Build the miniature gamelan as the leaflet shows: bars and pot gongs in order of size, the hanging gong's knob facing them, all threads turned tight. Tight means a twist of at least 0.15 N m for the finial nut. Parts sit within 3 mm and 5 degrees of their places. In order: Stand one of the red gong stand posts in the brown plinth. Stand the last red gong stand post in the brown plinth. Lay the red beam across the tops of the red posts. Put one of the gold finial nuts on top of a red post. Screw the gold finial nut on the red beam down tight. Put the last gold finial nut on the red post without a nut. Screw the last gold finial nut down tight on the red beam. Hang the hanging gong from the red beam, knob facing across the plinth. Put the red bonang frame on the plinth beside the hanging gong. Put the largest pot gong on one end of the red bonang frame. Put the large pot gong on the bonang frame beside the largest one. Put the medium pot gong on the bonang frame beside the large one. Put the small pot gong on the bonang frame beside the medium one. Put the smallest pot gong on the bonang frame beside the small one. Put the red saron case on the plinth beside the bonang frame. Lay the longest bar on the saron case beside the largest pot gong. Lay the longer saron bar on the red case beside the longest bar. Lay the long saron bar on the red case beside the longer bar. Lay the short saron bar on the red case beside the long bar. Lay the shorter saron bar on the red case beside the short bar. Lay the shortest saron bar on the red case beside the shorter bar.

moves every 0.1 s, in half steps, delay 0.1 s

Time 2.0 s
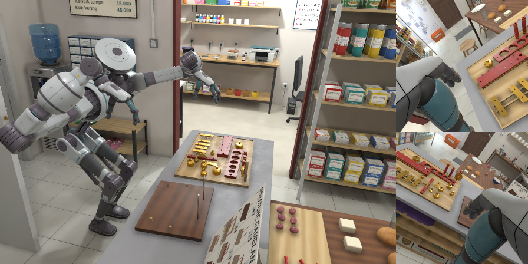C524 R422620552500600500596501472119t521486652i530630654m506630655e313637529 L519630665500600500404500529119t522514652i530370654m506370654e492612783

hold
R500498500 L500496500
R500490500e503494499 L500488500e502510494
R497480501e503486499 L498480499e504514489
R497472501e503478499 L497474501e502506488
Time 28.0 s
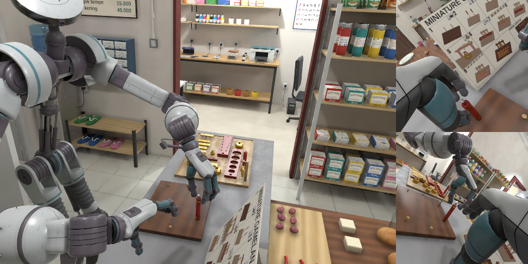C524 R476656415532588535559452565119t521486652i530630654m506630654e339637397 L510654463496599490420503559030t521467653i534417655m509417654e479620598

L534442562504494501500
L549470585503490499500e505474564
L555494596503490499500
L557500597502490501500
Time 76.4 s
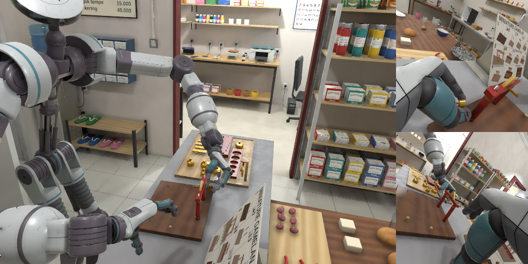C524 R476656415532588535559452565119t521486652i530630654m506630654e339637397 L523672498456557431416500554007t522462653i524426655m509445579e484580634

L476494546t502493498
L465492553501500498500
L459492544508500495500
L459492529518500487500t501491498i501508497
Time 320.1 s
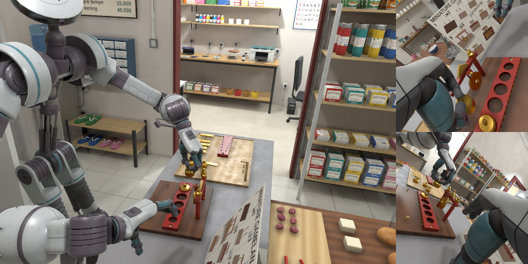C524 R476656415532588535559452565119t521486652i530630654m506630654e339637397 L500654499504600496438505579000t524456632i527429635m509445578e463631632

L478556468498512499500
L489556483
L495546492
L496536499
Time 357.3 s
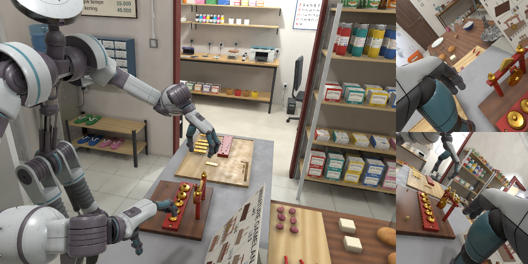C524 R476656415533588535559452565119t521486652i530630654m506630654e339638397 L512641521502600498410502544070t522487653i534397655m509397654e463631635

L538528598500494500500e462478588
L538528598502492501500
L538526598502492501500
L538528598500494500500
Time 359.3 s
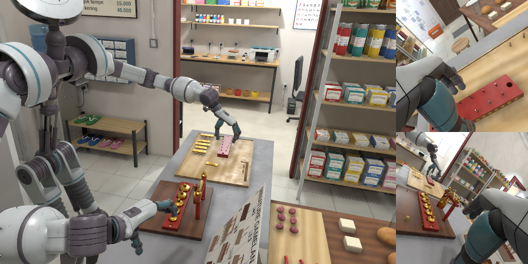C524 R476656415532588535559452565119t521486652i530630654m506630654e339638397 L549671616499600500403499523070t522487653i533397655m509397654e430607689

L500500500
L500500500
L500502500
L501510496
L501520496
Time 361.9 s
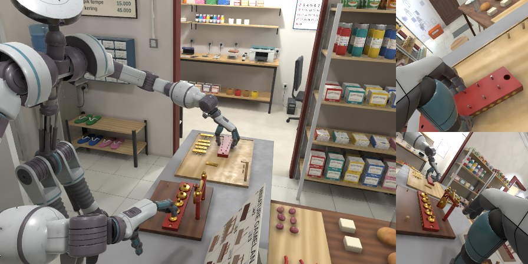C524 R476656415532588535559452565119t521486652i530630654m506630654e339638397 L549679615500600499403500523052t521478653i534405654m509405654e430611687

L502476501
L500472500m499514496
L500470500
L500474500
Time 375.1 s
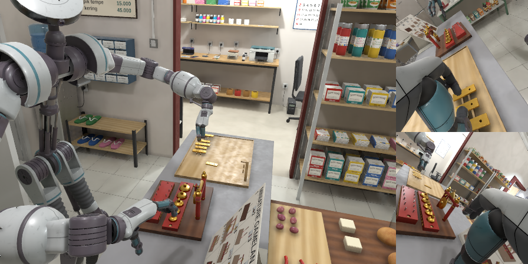C524 R476656415532588535559452565119t521486652i530630654m506630654e339637397 L514672613499600495519505598015t524467633i526417635m509446592e430594694

L508542524502510501500
L503526510
hold
hold
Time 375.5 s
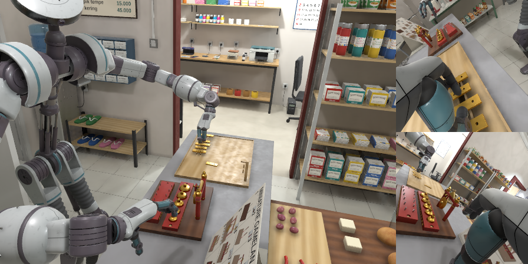C524 R476656415532588535559452565119t521486652i530630654m506630654e339637397 L516678617499600495523505597015t524467633i526417635m509446592e431597692

hold
hold
hold
L499510497
L500520496
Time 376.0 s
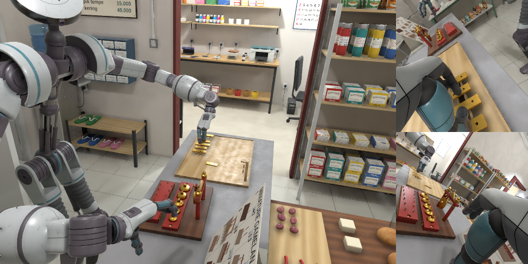C524 R476656415532588535559452565119t521486652i530630654m506630654e339637397 L516678617499600495523505597015t524467633i526417635m509446592e431597692

L501524498
L502520501
hold
L498504499
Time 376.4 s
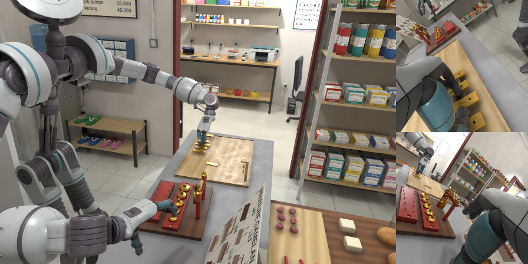C524 R476656415532588535559452565119t521486652i530630654m506630654e339637397 L516682616499600495523505597015t524467633i526417635m509446592e431599691

hold
hold
Lt500499501i500502500
Lt500496501i501505500
Li501505500
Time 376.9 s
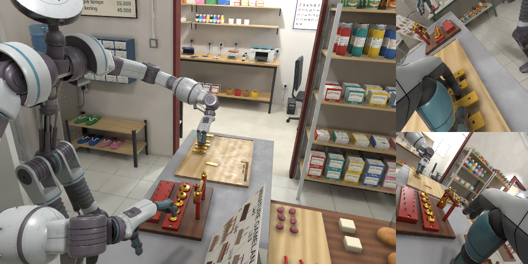C524 R476656415532588535559452565119t521486652i530630654m506630654e339637397 L516682616499600496523504597014t524466633i526417635m509446592e431599691

Lt500497500i501505500
Lt500501500i500505500
Lt500503500i500505500
Li500505500
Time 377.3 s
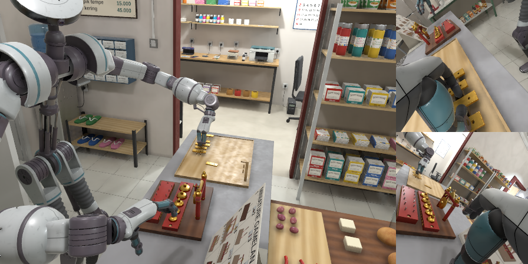C524 R476656415532588535559452565119t521486652i530630654m506630654e339637397 L516683616499600496523504597007t524463633i527425636m509446592e431599691

Li501505500
Lt500499500i500501499
Lt501495498i501503497m500500497
Lt501491497i501505496m500501496
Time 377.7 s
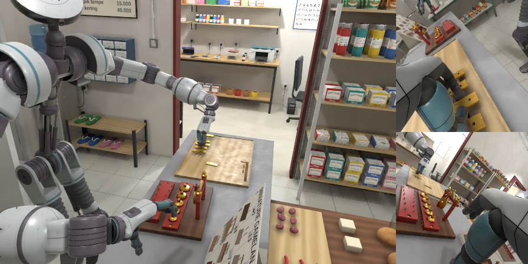C524 R476656415532588535559452565119t521486652i530630654m506630654e339637397 L515683616499600496523504597008t524465633i527428636m509446592e431599691

hold
L501500498t501492497i502509496m500500496
L501496498m500500496
L500488500m500500496
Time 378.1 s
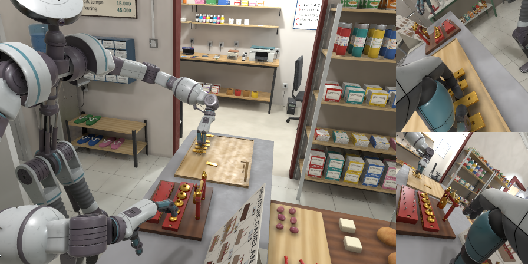C524 R476656415532588535559452565119t521486652i530630654m506630654e339637397 L516683616499600496523505597006t524463633i527427635m509447588e431600691

L500478500i501508496m500500496
L500472500
L500472500m500500496
L500474500
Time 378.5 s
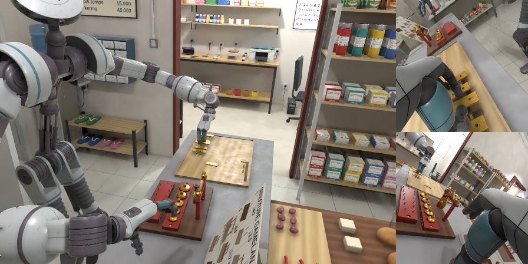C524 R476656415532588535559452565119t521486652i530630654m506630654e339637397 L516679616499600495523505597006t524463633i528427636m509446583e431598692

L500484500m500499498
hold
Lm500498499
hold
L501498498
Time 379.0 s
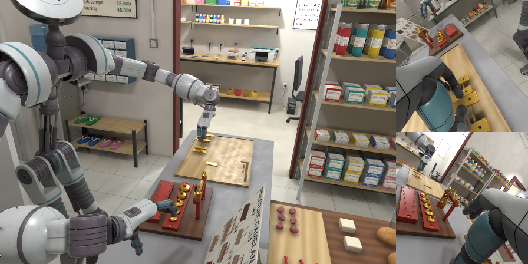C524 R476656415532588535559452565119t521486652i530630654m506630654e339637397 L515675616499600495523505597007t524463633i528427636m509445579e431597692

L495490485
L489482468
L480480445
L474484424502498501500
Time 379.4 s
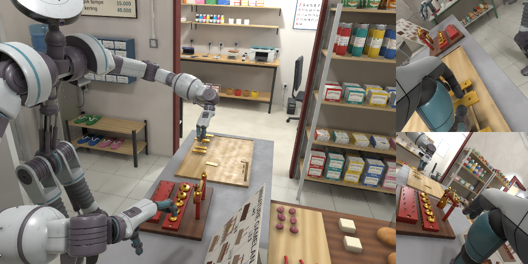C524 R476656415532588535559452565119t521486652i530630654m506630654e339637397 L514673612499600496523505597007t524463633i528427636m509444579e431596693

L467490408e514508490
L465492401502498501500e518512486
L464494398
L462492398500498500500
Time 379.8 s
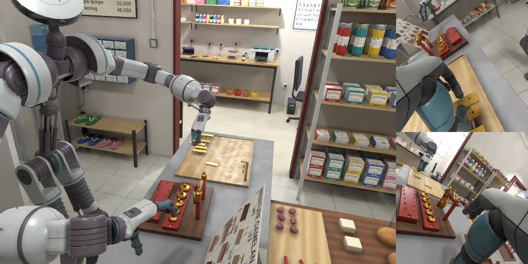C524 R476656415532588535559452565119t521486652i530630654m506630654e339638397 L507671592499600498521503598007t524463633i528427636m509444579e434598690

L460496397500498500500
L463494396500498500500
L465494397500498500500
L462496398500498500500e533530459
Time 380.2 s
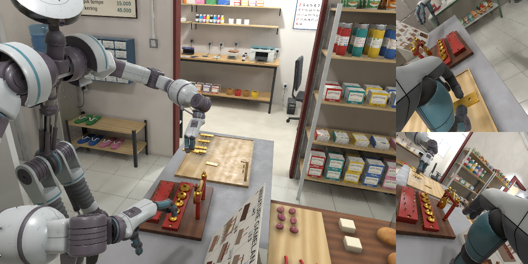C524 R476656415532588535559452565119t521486652i530630654m506630654e339637397 L498670569498600499520502598007t524463633i528427636m509444579e439606684

L462496398502498501500
L464494398
L462496398500498500500
L462496398501498498500
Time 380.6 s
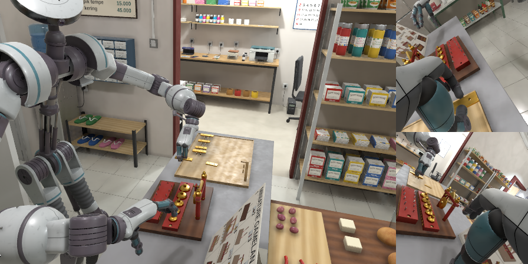C524 R476656415532588535559452565119t521486652i530630654m506630654e339637397 L490669547498600500518500598007t524463633i528427636m509444579e447613673

L464496398501498498500
L464496398500498500500
L465498405502498501500e536530428
L469498413e532524433
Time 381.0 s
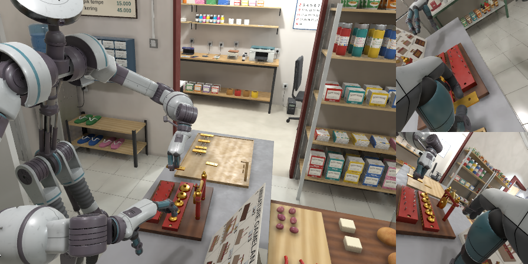C524 R476656415532588535559452565119t521486652i530630654m506630654e339637397 L481668523498600502517498599007t524463633i528427636m509444579e457624654

L473500425500498500500
L476504435
L479506447
L484508458
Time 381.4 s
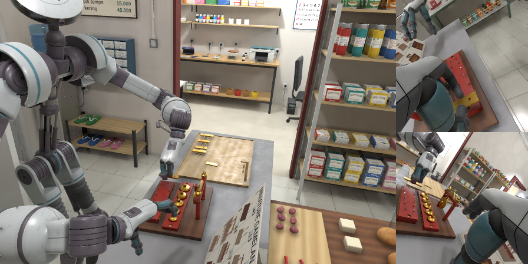C524 R476656415532588535559452565119t521486652i530630654m506630654e339637397 L476669510498600503516498599007t524463633i528427636m509444579e460628644

L490514475500498500500
L494516487t502491496i501507497
L499510497
L500504500
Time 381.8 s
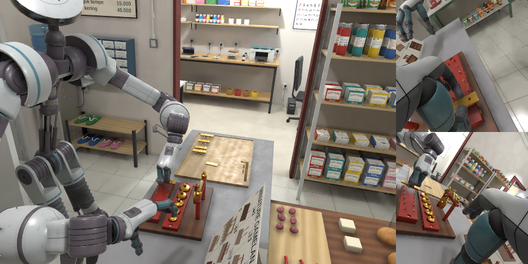C524 R476656415532588535559452565119t521486652i530630654m506630654e339637397 L474672505497600503515498599007t525463633i528427636m509444579e461631638

hold
hold
L500504500493502497500
L500508500487504495500
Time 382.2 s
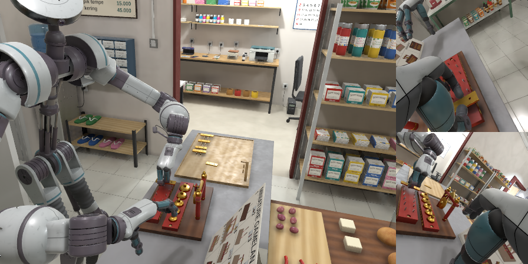C524 R476656415532588535559452565119t521486652i530630654m506630654e339637397 L474672504498600500515500599007t525463633i528427636m509444579e460631639

hold
L501502503
hold
hold
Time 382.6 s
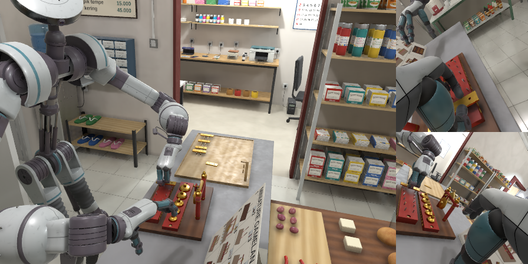C524 R476656415532588535559452565119t521486652i530630654m506630654e339637397 L475673505500600497517503599007t525463633i528427636m509444579e458632641

hold
hold
L499498502497500501500
L499500502495502502500
L500504500
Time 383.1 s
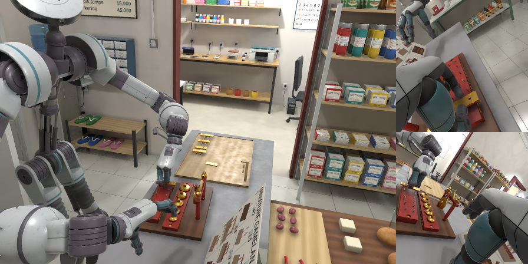C524 R476656415532588535559452565119t521486652i530630654m506630654e339637397 L475673505499600496517505598007t525463633i528427636m509444579e458632642

L500506500
L500508500
L500508500
L498510499
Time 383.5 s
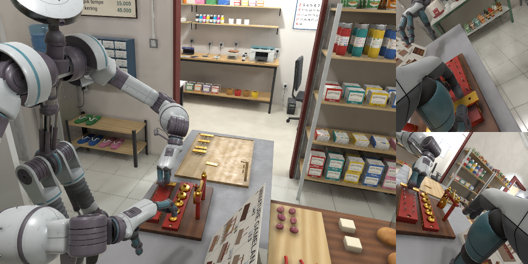C524 R476656415532588535559452565119t521486652i530630654m506630654e339637397 L475675505499600495517506598007t525463633i528427636m509444579e457633642

L498510499
L500508500
hold
L500500500
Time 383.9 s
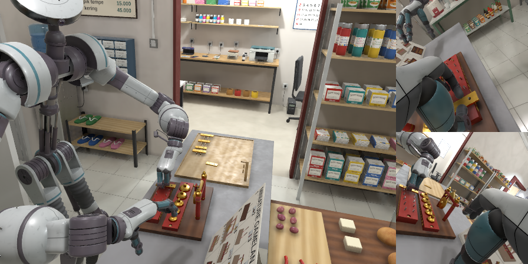C524 R476656415532588535559452565119t521486652i530630654m506630654e339637397 L474677505498600495517506598007t525463633i528427636m509444579e457633642

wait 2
L500500500t500496498i500504498
Lt499500500i500501500
Lt500501500i500499500
hold
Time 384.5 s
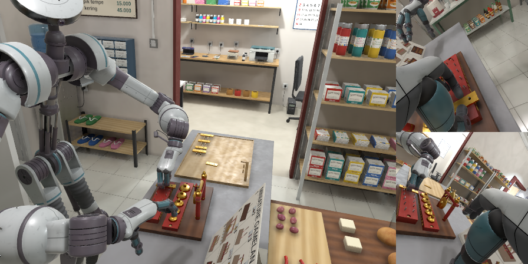C524 R476656415532588535559452565119t521486652i530630654m506630654e339637397 L474677505498600495517506598007t525463633i527427636m509444579e457634642

Lt500502500i500498500
Lt500503500i499493499m500501506
Lt500506500i499491499m500500507
Lt500504500i499493499m500500507
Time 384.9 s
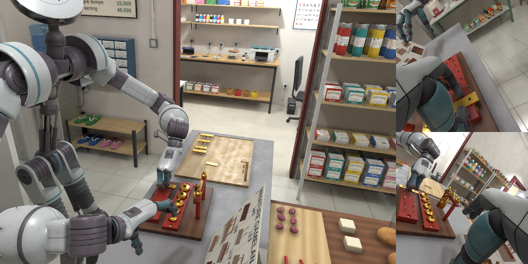C524 R476656415532588535559452565119t521486652i530630654m506630654e339637397 L474677505499600495517506598012t524466633i527422636m509445582e457633642

Lt500501500m500500507
Lt500498500i499499500m500501506
L500490500m500501505
L500470500
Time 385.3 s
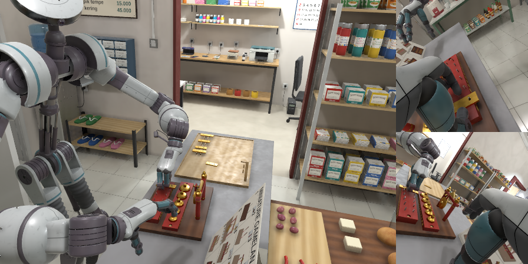C524 R476656415532588535559452565119t521486652i530630654m506630654e339637397 L474677505498600495517506598017t524468633i526417635m509446591e457633642

L504460517
L514466546
L525478576
L532488596
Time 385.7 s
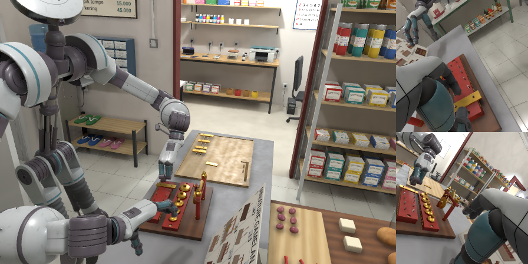C524 R476656415532588536559452565119t521486652i530630654m506630654e339637397 L477669511499600495517506598016t524467633i526417635m509446593e457630646

L534498603
L535502603502502501500
L535504603e470454574
L534504603e467452571
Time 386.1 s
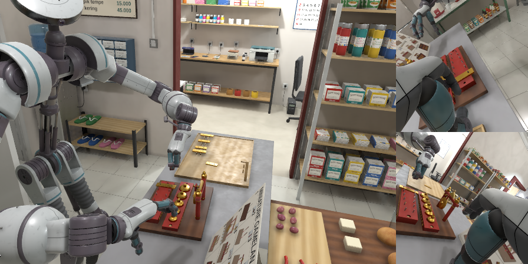C524 R476656415533588535559452565119t521486652i530630654m506630654e339638397 L484669533499600495518505598016t524467633i526417635m509446593e451622663

L534506603e465456564
L535504603500502500500
L535506605
L535504603
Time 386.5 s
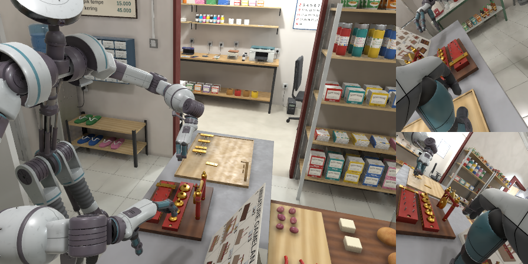C524 R476656415532588535559452565119t521486652i530630654m506630654e339638397 L492670559499600494519506598016t524467633i526417635m509446593e441610680

L534504603502502501500
L534506603
L534504603
L534504603
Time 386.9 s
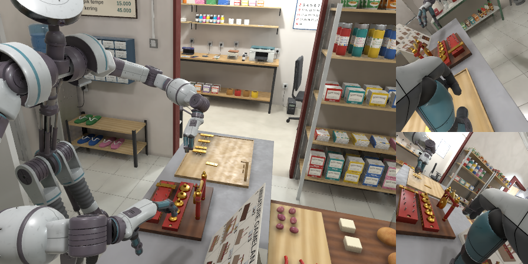C524 R476656415532588535559452565119t521486652i530630654m506630654e339638397 L500671581499600494520506598016t524467633i526417635m509446593e434602689

L535506603502502501500e480464524
L535506603
L535504603
L532506602
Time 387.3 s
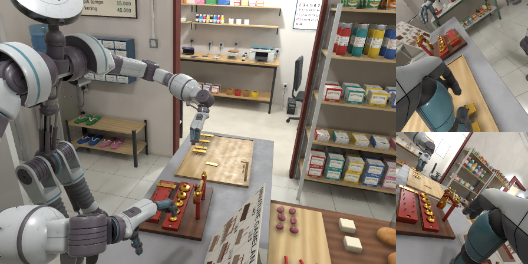C524 R476656415533588535559452565119t521486652i530630654m506630654e339637397 L507671601499600495521506598016t524467633i526417635m509446593e431596693

L534504603
L534504603502502501500
L534506603
L535508603e501490503
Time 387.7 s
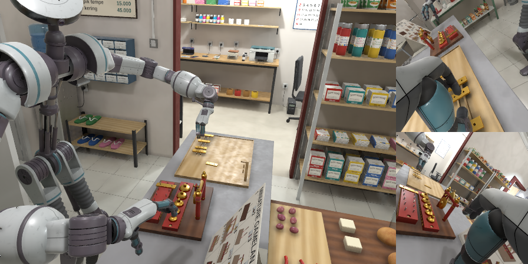C524 R476656415532588535559452565119t521486652i530630654m506630654e339637397 L514672623499600494522506597016t524467633i526417635m509446593e428593695

L533510598503502499500
L530512589
L522518571
L514524546
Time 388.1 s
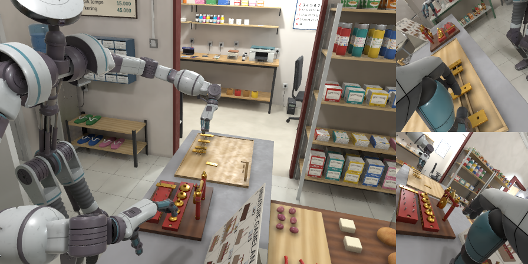C524 R476656415532588535559452565119t521486652i530630654m506630654e339638397 L521675643499600494522506597016t524467633i526417635m509446593e428592695

L508520524
L503510508
hold
hold
